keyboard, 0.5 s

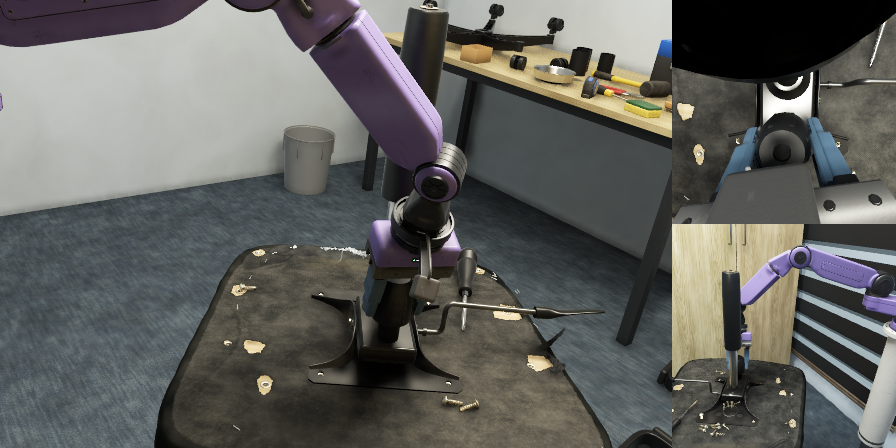R 117 445 737, -7 94 33, 98 0 21, 50. Camera 1247, 4 42 90, 99 -10 0

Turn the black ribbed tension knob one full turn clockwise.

> s1 e29 x13
